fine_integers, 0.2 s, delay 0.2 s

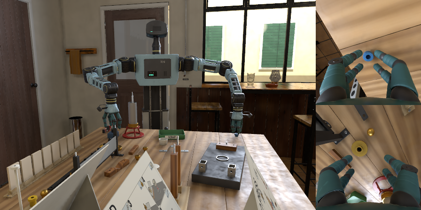R 480 -318 135, 0 0 -100, -80 -60 0, 69, tips 19 -43 131, 19 43 131, -19 43 131, -19 -43 131. L 397 491 40, 0 0 -100, 80 -60 0, 25, tips 18 20 131, 19 -21 131, -19 -20 131, -19 20 131. Base. Camera 1897 -224 514, -98 12 -18, 13 99 -1
47994,-31756,13483,-28050,14096,15,6939,1851,-4272,13080,1857,4287,13121,-1857,4276,13075,-1857,-4285,13137,39651,49059,3980,28139,13964,-61,2480,1835,2026,13115,1857,-2074,13074,-1857,-2010,13073,-1857,2040,13087,0,0,0

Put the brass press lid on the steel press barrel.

48012,-31735,13475,-28051,14097,-2,6971,1850,-4236,13080,1857,4310,13121,-1857,4260,13074,-1857,-4270,13136,39669,49002,2261,28137,13963,-27,1028,1834,1145,13114,1857,-1390,13072,-1857,-1322,13072,-1857,1352,13086,-4,1,-1
